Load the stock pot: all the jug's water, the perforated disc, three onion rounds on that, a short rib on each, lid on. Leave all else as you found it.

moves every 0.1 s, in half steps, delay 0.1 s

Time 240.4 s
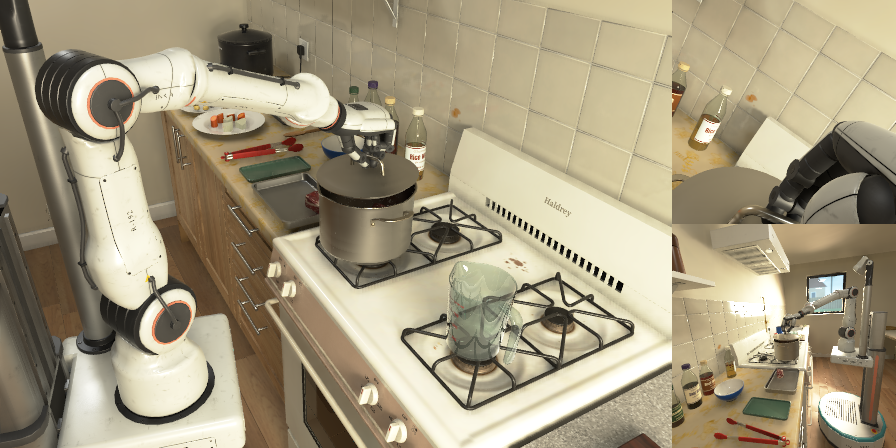C531 R519636547520593530573466560000t521559675i533572676m508571676r486561579l469560572e423560426

Rt502518493i497491496m499491496
hold
hold
hold
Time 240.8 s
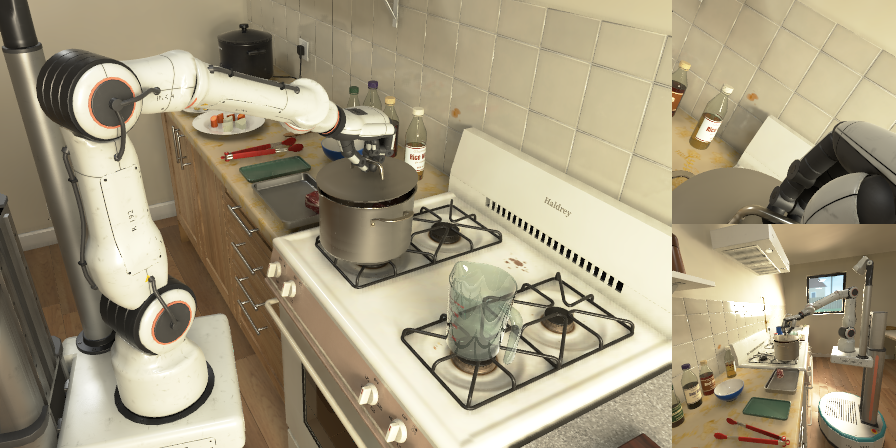C531 R518638546520593530573465559000t521559675i532573676m508570676r486561579l469560572e423560426

R500500497
R500506497
R500508497
R500506497
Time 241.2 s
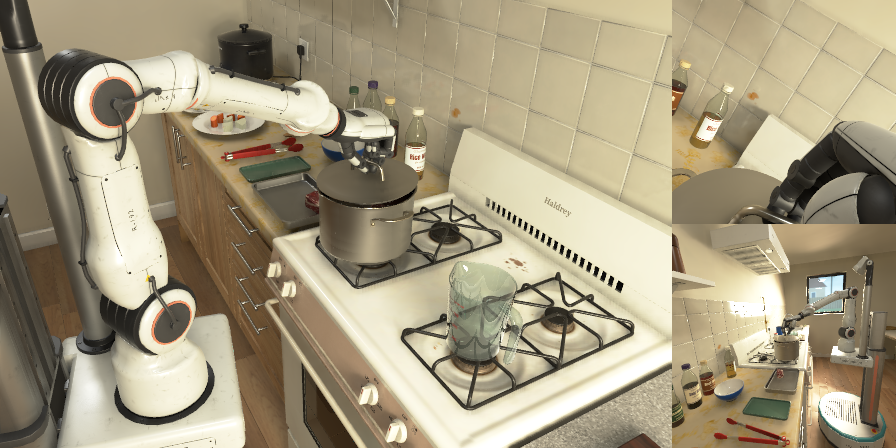C531 R519639547520593530572465559000t521559675i532573676m508570676r486561579l469560572e423560426

R499506496
R497508497
R497508497
R500506497502500499500
